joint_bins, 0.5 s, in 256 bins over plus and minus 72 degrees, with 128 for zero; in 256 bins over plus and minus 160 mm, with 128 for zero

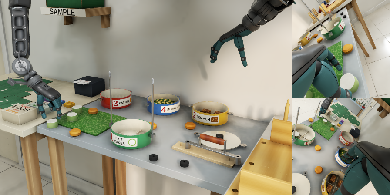R joints -5 76 -32 122 93 -48 -68, 299 -260 1041, 0 0 -100, 0 100 0, 96, tips 15 -12 123, 21 106 124, 4 106 125, -13 107 122. L joints 18 66 -125 87 -123 -36 141, -10 345 807, 2 -7 -100, -26 96 -8, 33, tips 15 -14 124, 15 -80 125, 6 -43 74, -10 -40 66. Torso joints 604. Base. Camera -814 -603 1294, 80 50 -33, 53 -85 0

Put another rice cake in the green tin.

128 128 128 128 128 128 128 255 128 128 128 128 128 128 128 128 128 128 128 128 125 121 128 118 129 125 131 90 128 128 128 128 128 128 128 128 128 128 128 128 128 128 128 128
